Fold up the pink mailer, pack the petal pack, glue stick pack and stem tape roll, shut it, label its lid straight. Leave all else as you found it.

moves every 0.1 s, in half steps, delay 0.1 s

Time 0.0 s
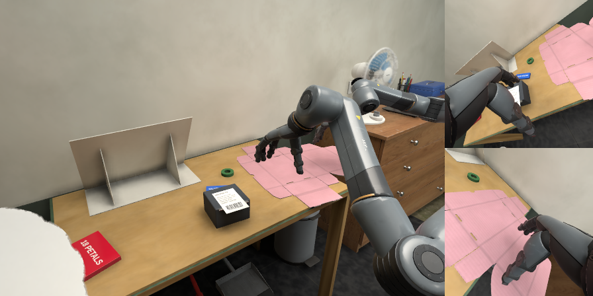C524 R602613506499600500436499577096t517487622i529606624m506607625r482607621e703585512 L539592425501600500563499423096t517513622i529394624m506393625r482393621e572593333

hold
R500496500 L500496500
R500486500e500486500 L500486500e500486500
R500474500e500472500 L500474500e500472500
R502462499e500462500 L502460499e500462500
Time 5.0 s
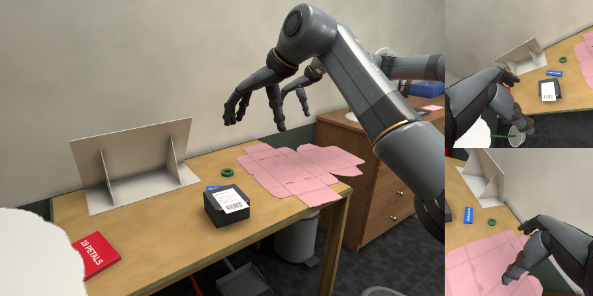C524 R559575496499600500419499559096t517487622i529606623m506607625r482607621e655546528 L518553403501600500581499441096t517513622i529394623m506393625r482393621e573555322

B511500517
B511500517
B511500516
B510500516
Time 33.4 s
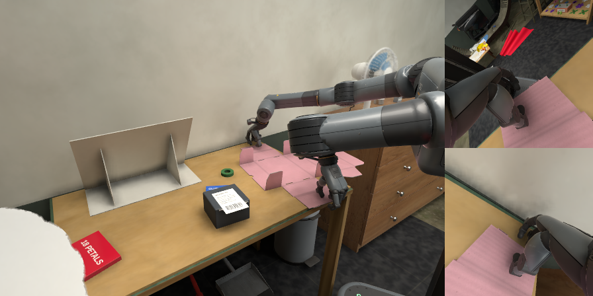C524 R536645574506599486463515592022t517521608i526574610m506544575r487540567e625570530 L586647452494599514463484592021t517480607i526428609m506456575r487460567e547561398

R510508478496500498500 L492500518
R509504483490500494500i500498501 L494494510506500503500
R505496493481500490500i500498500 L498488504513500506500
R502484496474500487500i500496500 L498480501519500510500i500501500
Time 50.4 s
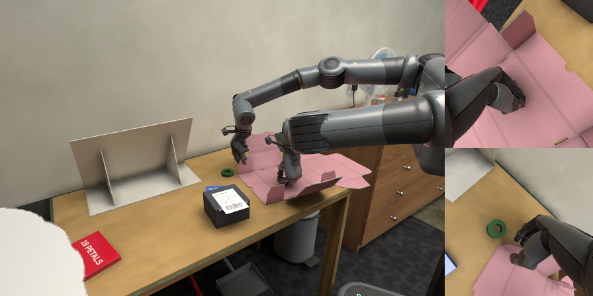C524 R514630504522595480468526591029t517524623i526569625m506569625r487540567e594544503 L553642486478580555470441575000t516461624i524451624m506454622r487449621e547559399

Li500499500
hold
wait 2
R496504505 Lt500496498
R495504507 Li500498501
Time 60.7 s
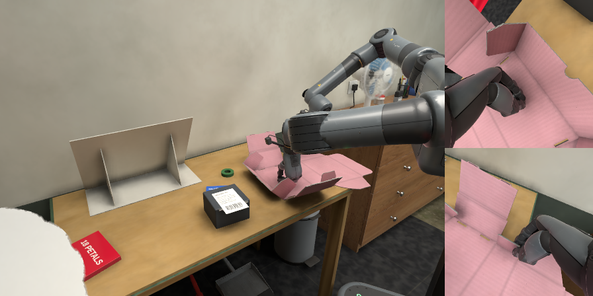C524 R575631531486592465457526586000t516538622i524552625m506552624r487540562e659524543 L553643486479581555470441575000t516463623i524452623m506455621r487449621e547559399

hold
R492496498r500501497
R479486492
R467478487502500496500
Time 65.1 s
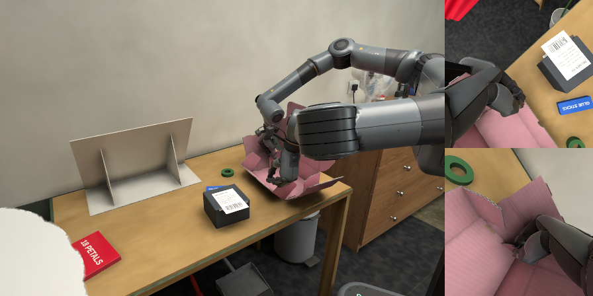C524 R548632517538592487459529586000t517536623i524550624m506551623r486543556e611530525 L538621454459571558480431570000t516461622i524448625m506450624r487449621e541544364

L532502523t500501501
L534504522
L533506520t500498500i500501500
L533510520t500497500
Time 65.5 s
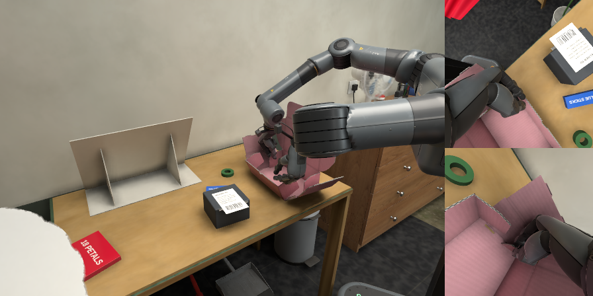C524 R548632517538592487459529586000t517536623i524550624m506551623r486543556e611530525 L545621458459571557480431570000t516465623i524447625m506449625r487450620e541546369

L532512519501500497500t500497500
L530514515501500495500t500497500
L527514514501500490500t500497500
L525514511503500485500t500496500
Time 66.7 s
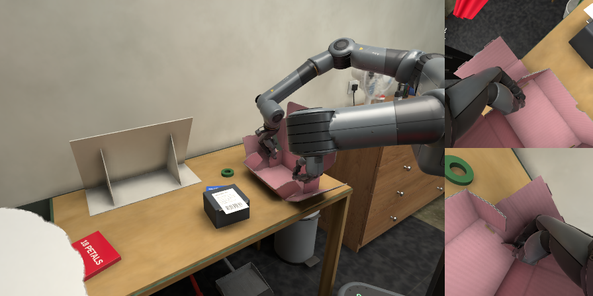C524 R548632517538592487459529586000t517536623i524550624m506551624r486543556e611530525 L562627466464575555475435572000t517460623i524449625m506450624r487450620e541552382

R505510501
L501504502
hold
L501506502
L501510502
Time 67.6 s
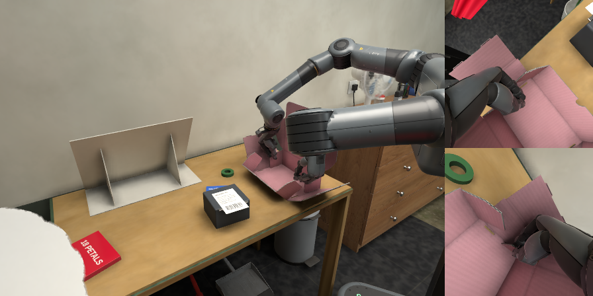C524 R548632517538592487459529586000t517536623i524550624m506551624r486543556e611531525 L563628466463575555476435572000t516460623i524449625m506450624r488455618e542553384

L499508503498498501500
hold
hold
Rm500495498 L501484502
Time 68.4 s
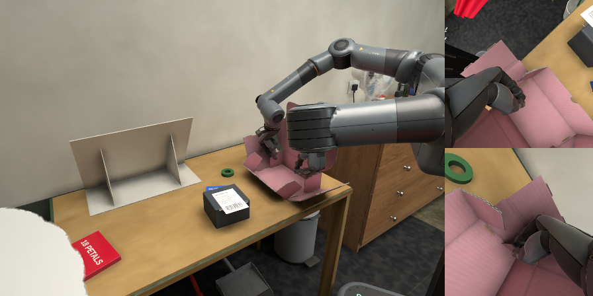C524 R548632518538592487459529586000t517536623i524550624m506551623r486543556e611531525 L563620466465574558473433569000t516460623i524449625m506450624r487449621e541550381

L466472466527498475500
L450490462528498472500
L439504459528498472500
L440514461528498472500
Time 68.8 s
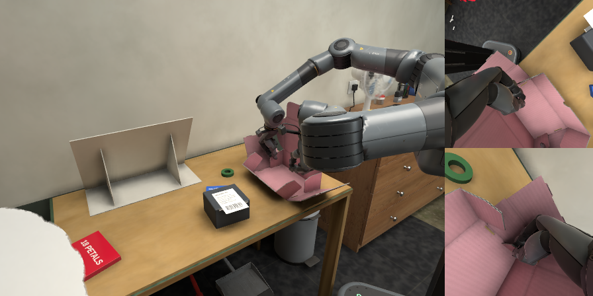C524 R549632517538591487459529586000t516536623i524550624m506551624r486543556e611531525 L555614459477566571459427555000t516460623i524449625m506450624r487449621e543547358

L450520466526498473500
L473528481523498475500
L493534495516498477500
L507532505509500483500
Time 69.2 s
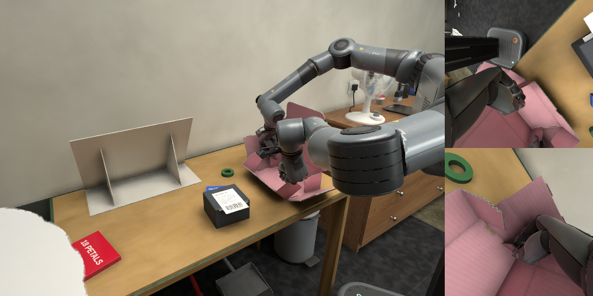C524 R549632517538591487459529586000t516536623i524550624m506551624r486543556e611531525 L547619453488556582443428540000t516460623i524449625m506450624r487449621e548548342

L515524510501502495500
L520514511493502508500
L524510514488500519500
L524508518486498524500
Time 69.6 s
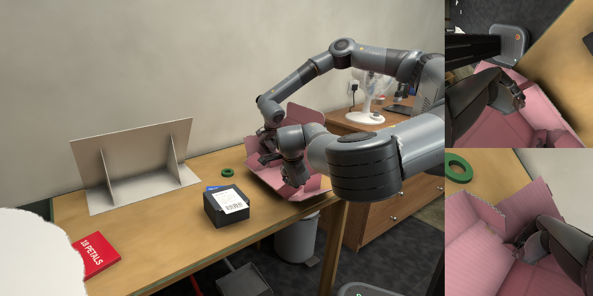C524 R549632517538592487459529586000t516536623i524550624m506551624r486543556e611531525 L551622455489556582443429541000t517461623i524449625m506454622r487449621e548551342

L524508521487498526500
L524508521487500526500
L523510519488500523500
L521510520488498523500
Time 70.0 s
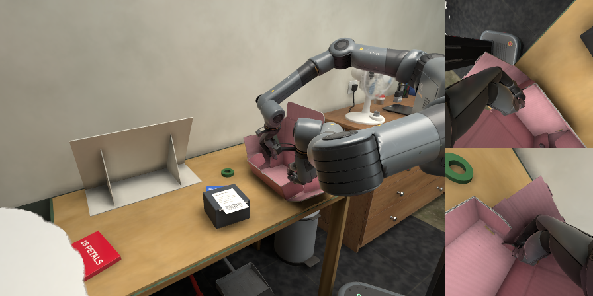C524 R549632517538592487459529586000t516536623i524550624m506551624r486543556e611531525 L556622459479560577456424547000t517461623i524449625m506454622r487449621e546553349

L521510520487498526500
L521510520486500524500
L522512517487500521500
L520514518487498521500e492510565
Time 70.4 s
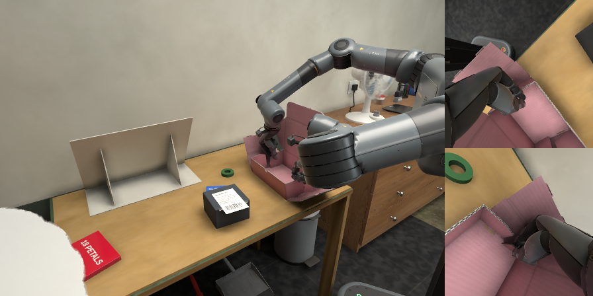C524 R549632517538591487459529586000t516536623i524550624m506551624r486543556e611531525 L561624462468562571471422555000t517461623i524449624m506452623r487449621e543557364

L520516518487498521500
L520516518487498517500
Rm500496499 L517516518486498513500
L509512511491500508500
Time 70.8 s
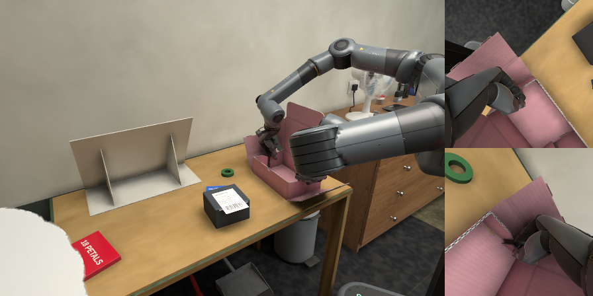C524 R549632517538591487459529586000t516536623i524550624m506551624r486543556e611531525 L565627465460564566479424561000t516461623i524450624m506452623r487451620e542559374

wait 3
L503508501
L503510501
hold
L503512501
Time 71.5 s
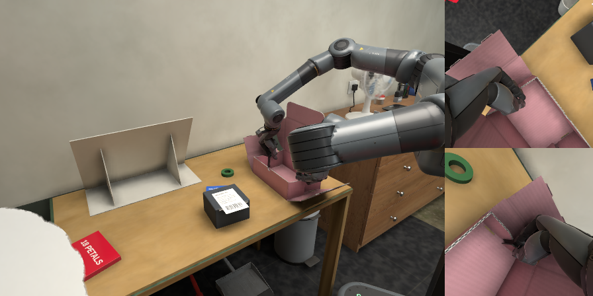C524 R549632517538591487459529586000t516536623i524550624m506551624r486543556e611531525 L565627466459565564481425563000t516461623i524449624m506452623r488455618e542559378

hold
L503510501
Lt501496499
hold
Rt502520492i499490496m500497499
R501508502t500507498i500497499m500499500 L503512501
R502504503t500499500i500501500m500501500
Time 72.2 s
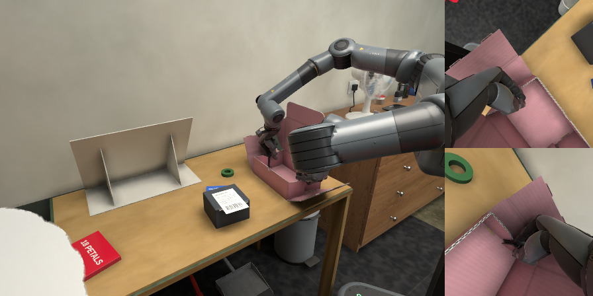C524 R549632517538591487459529586000t516536623i524551625m506551624r486543556e611531525 L565628466459565564481425563000t517461623i524450624m506453623r488456617e542559378

R502502503t500499500i500501500
R497492499497502502500t500499500i500502500m500502500
R475450489488508516500t500499500i500502500m500503500
R452408482479512531500t500495500i501507500m500508500r500499502
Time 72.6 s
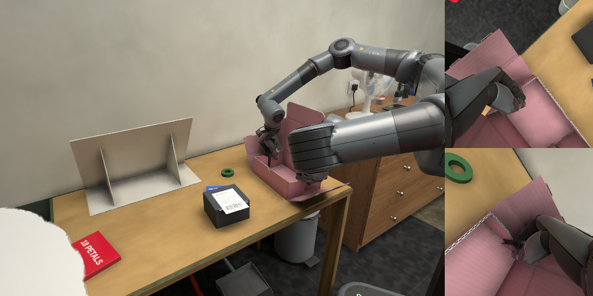C524 R549632517538591486459530586003t516533623i524553625m506553624r486543556e612530525 L565628466459565564481425563000t517461623i524450624m506453623r488457617e542559378

R455394494477512532500t500489500i501515500m500513500r500499505 Lt501497499
R472406519484510523500t500485500i502518500m500517501r500499505
R470428564491506512500i501515500m500514501r500499505e533480518
R460450602495502503500t500494500r500499505e508502507
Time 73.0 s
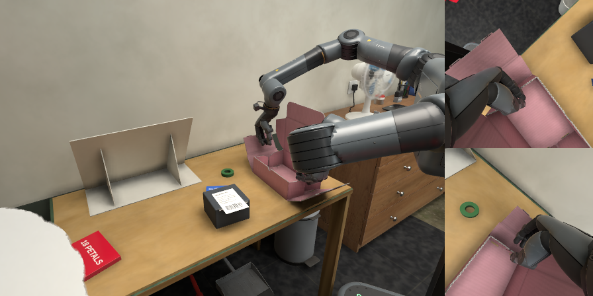C524 R540611516517594471460533585027t516523623i525566625m506567624r487542560e621523531 L565628466459565564481425563000t517461623i524450624m506453623r488457617e542560378

R450484624495500499500t501499500r500499504 L500512500
R444514626494500497500r500499503
R452534597494500497500
R471550561494500497500
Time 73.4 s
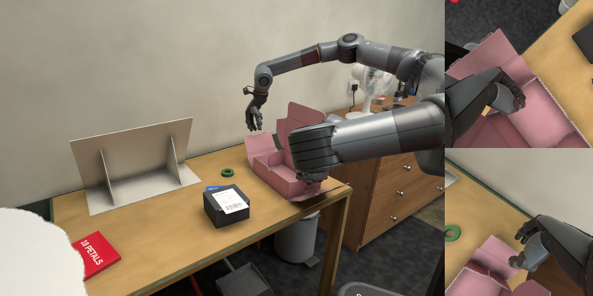C524 R530606540516593467461537584040t517518623i526574625m506575625r487541566e619529531 L566628466459565564481425563000t517462623i524450624m506453622r488456617e542560378

R485574530494500497500 Lt500497499i500499500
R493592508494500497500
R507566477494500497500
R524524449491500496500 Li500499500
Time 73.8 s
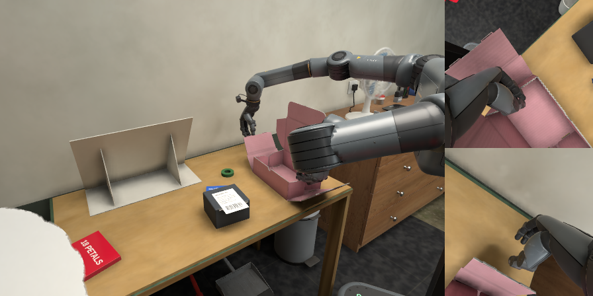C524 R526620548519590461462543582040t517518623i526575625m506575625r487540566e611544526 L566628466459565564481425563000t517462623i524451624m506453622r488456617e542560378

R530490436492500498500
R532478435491500496500
R530474436493500495500
R528474437493500495500
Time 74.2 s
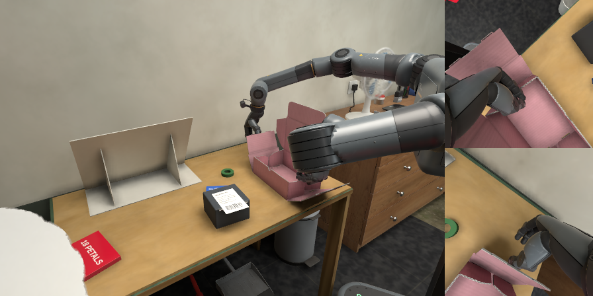C524 R532621536521587456463549579040t517518623i526575625m506575625r487540566e616539530 L566628466459565564481425563000t516462623i524451624m506453622r488456617e543560378

R528480440494500497500
R523488445494500497500e512474505
R521500453495500496500t499500500e508482502
R518508459495500496500t499499500
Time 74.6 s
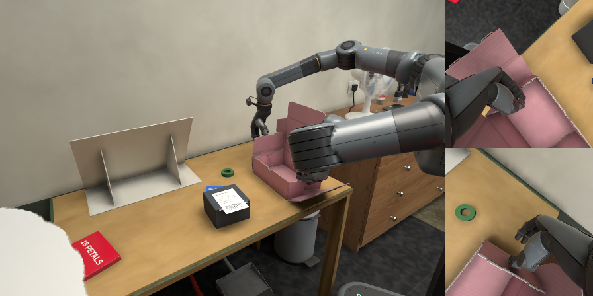C524 R538616523523585452464553577039t517519623i526575625m506575625r487540566e621532533 L566628466459565564481425563000t516462623i524451624m506453622r488456617e542560378

R517524465494500497500
R514536469 Lt500497499i500498501
R508544479
R506548490t500498501
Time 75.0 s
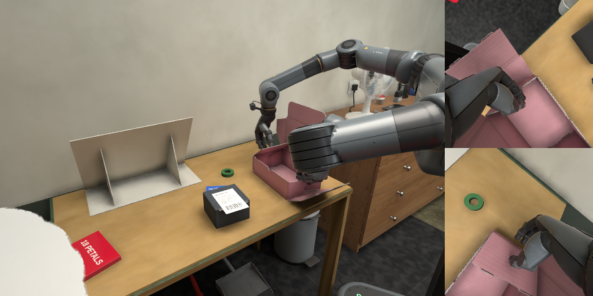C524 R542620515524583449465556575039t517520623i526575625m506575625r487540566e621533533 L566628466459565564481425563000t516462623i524451624m506453622r488456617e543559378

R502534496t500498501
R500516500
hold
Rt500501500
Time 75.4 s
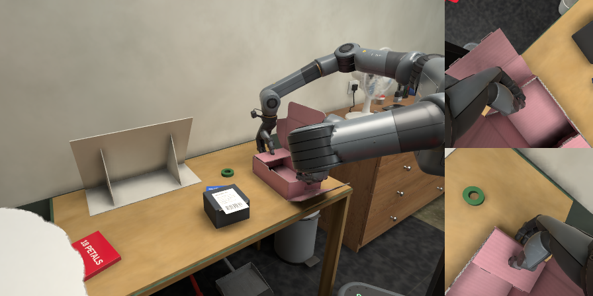C524 R542626513524582449465557575041t517517624i526575625m506575625r487540566e620536533 L566628466459565564481425563000t516462623i524450624m506453622r488456617e543559378

R500504500503500501500 Li500499500
R502506496515500505500
R502510492528500512500t500501500
R503510489534500515500 L499510498
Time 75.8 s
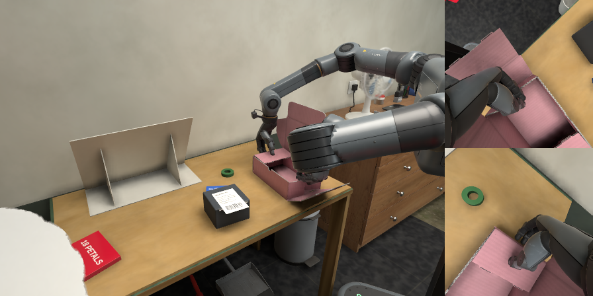C524 R543627513522586455464550578041t517517624i526575625m506575625r487540566e620533533 L566628466459565564481425563000t516462623i524451624m506453622r488456617e543559378

R503510489535500517500t500502500 L499508498
R504510491535500517500 L499506498
R503510494535498517500 L500504500
R503510494535498517500 L500502500
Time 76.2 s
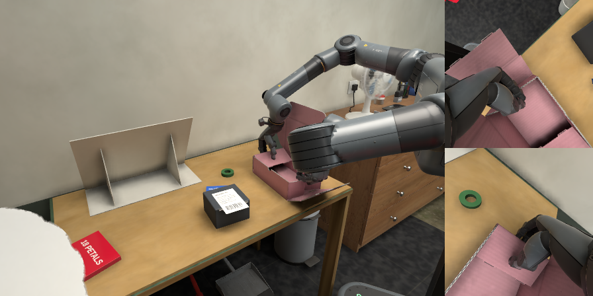C524 R543629512512596474460528587040t516518624i526575625m506575625r487540566e618527530 L566628466459565564481425563000t516462623i524451624m506453623r488456617e542559378

R501508495535500517500t501501499e463480461 L499502498
R500504496523500512500e473484469 L499502498
R497502499509500504500
hold
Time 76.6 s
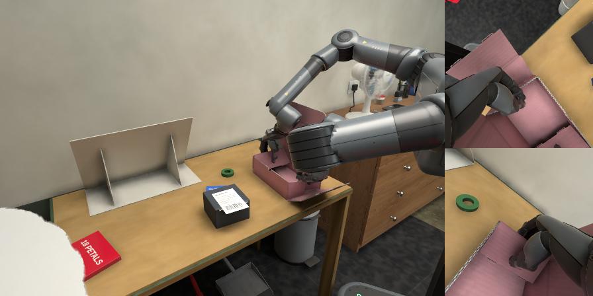C524 R544630511502600496457504590040t517519623i526575625m506575625r487540566e612523524 L566627466459565564481425564000t516461623i524449624m506452623r487454618e542559378

hold
hold
R500502500509500504500t501499501i500497500m500496500 L500504500i500501500
R498504501517500509500t500499501i500495500m500494500 Lt501497499
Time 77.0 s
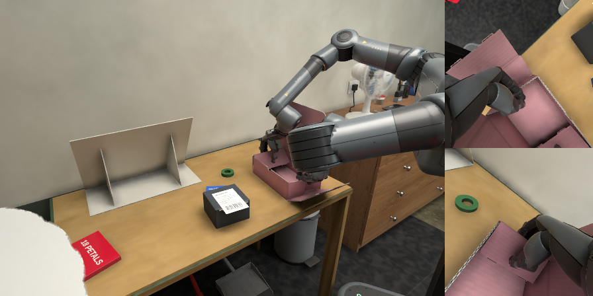C524 R543630511502600497458504590040t517519623i526575625m506575625r487540566e612523523 L566627466459565564481425564000t516461623i524449624m506452623r487454618e542559378

R498506501518500508500i500495500m500494500
R499508503516500507500i500495500m500494500
R498506504513500506500i500495500m500500499 Li500502499
R497506506509500504500i500495500
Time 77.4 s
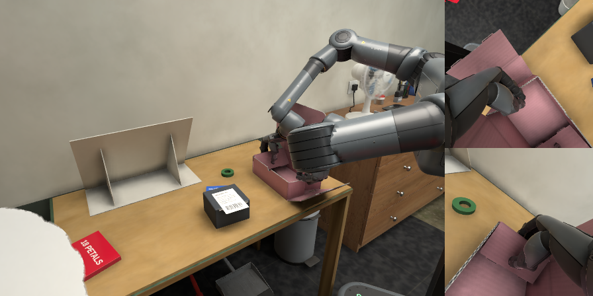C524 R543631512497600509458491590035t516517624i526569625m506569625r487540566e608523520 L566627466459565564481425563000t517461623i524449625m506452623r487454618e542559378

R497506506i499495500
R497508506t501507499i500497499m500497499
R497508506t501509499r500500499
R497508506497500499500i500498499m500496500r500500498 Lt500497500
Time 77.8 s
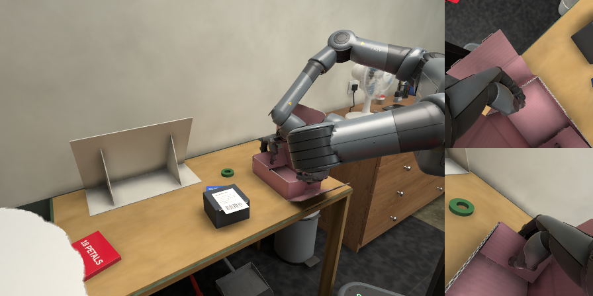C524 R542632513495599513458486590030t516519624i525564624m506568624r487540566e607524518 L566627466459565564481425564000t517461623i524449624m506452623r487454618e542559378

R498510508494500497500t501508499m500497500
R498510508492500498500
R498514508495500499500t501508499i500498500m500498500
R497518506r500501501
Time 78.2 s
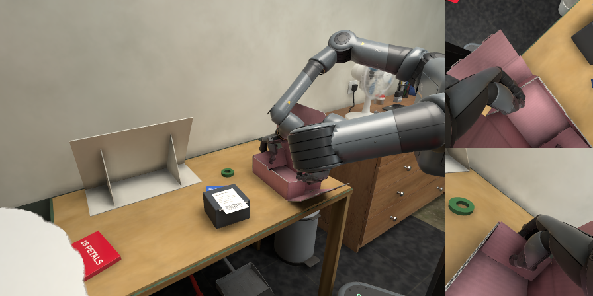C524 R542632513496600509458490590026t517521624i525562624m506564624r487540563e608524520 L566627466459565564481425563000t517461623i524449624m506451623r487454618e542559378

R497522506
R499524505
R499528505
R499530505t500508499i500498500m500498500
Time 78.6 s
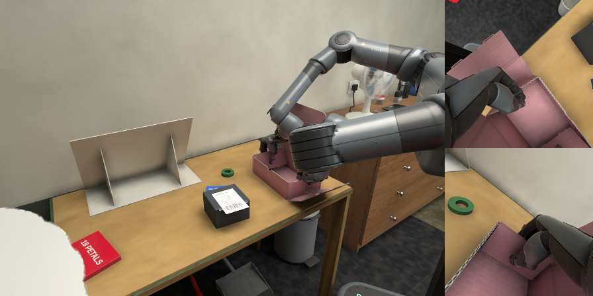C524 R542632514497599510458490590024t517522624i525561624m506563624r487541560e607525519 L566627466459565564481425563000t517460623i524449624m506451623r487454618e542559378

hold
Rt500508499i500498500m500498500
Rt500508499i500498500m500498500
Rt500508499i500498500
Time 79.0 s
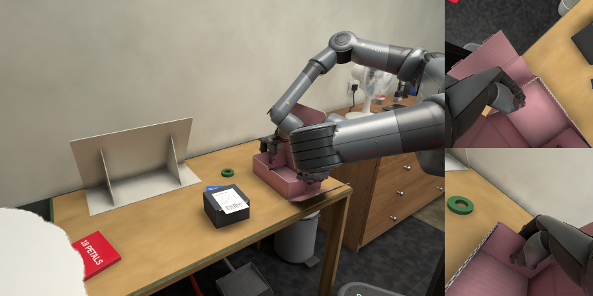C524 R542632514497599510458489590021t517524624i525559624m506561624r487541559e607525519 L566627466459565564481425563000t517460623i524449624m506451623r487454618e542559378

Rt501508499i500497500m500498500
R499526505t500506499i500498500r500500503
R498512504t500501500i500500499m500500499r500500501
R499500503497500502500t500499500i500501500m500501500
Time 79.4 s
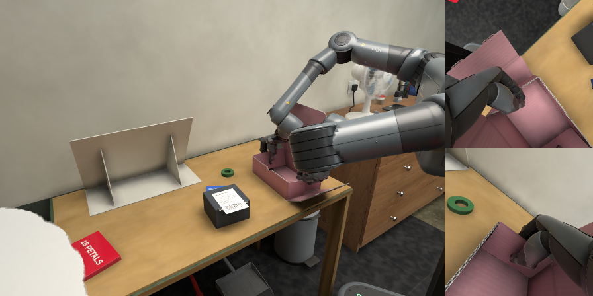C524 R542632514497599510458490590018t517525624i525559625m506560624r487541559e607525519 L566627466459565564481425563000t517460623i524449624m506451623r487454618e542559378

R502494496503500505500t500498500i500502500m500502500
R505490488512500509500t500498499i500503500m500503500
R505492488520500511500t500498500i500503500m500504500
R503496494523500512500t500499500i500502500
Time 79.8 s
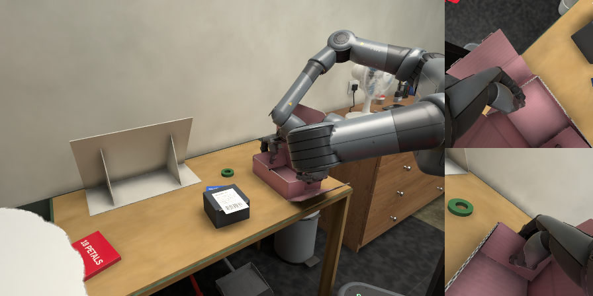C524 R543631513493599516458483589026t517521624i525563625m506564624r487541560e607523518 L566627466459565564481425564000t517460623i524449624m506451623r487454618e542559378

R501500495523498512500m500501500
R501502497525498511500i500500499
R499504498525500511500i500499499
R499504498522500510500
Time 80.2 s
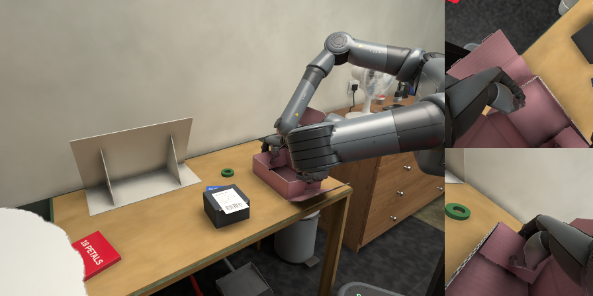C524 R543631512484592535461462584029t517520624i525565624m506566624r487541560e600526510 L566627466459565564481425564000t517460623i524449624m506451623r487454618e542559378

R499504498513500506500
Ri500498500
hold
hold
R499502503t500502499i500501500m500497500r500499507
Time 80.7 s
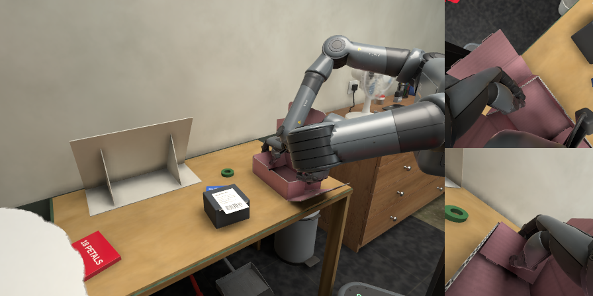C524 R543631512482590540462456581029t516520624i525564624m506566624r487541560e598527508 L566627466459565564481425564000t517460623i524449624m506451623r487454618e542559378

R499500503m500496500
R499500505t500502500m500496500
R497500506t501509499i500497499m500498499r500500501
Rt502521496i499492498m500494497r500500498
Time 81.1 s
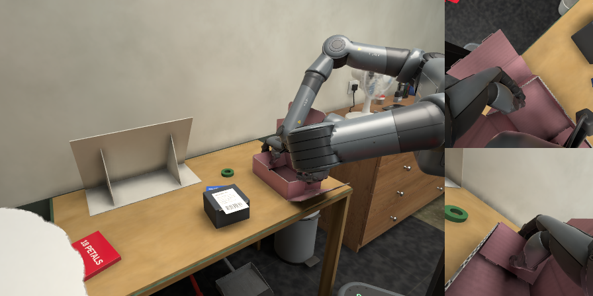C524 R543631513482590540462456581028t516519623i525565624m506563625r487540567e599527508 L566627466459565564481425564000t517460623i524449624m506451623r487454618e542559378

R498498504t501514498i500495499m500497498r500500497
Rt501507499i500498500m500498499r500500497
Ri500498500r500501498
R498498504497500499500t501507498m500497499
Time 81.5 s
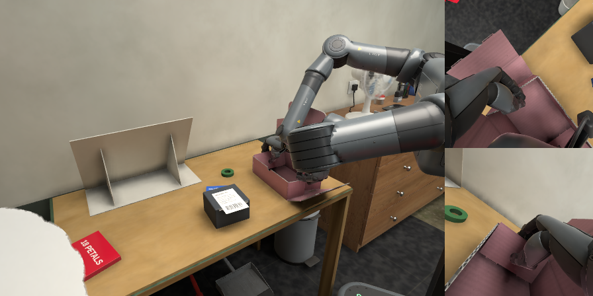C524 R542631513482590540462457581021t517525623i525561624m506562624r487540564e599527508 L566627466459565564481425563000t517460623i524449624m506451623r487454618e542559378

R498498504494500497500t501511498i500495499m500495499
R499498505493500495500t501512498r500500499
R498498504492500498500t501513498i500495499m500495499
R496496505492500498500t501514497i500494498m500494498
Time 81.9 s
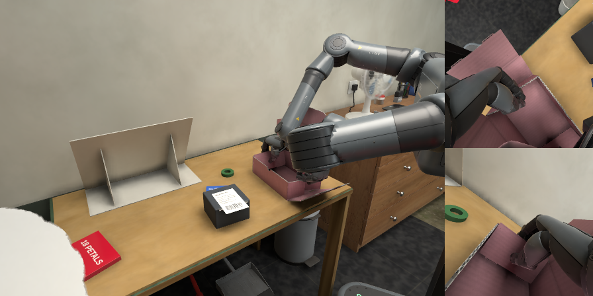C524 R543630513484592535461461583018t517525623i525560624m506560624r487541563e600525511 L566627466459565564481425563000t517460623i524449624m506451623r487454618e542559378

R496496505493500495500t501515496i499493498m500493497r500500499
R496496505493500495500t502517496i499493498m500493497
R498496504491500496500t502518495m500493497
R498498504492500498500t502519495i499493498m500493497
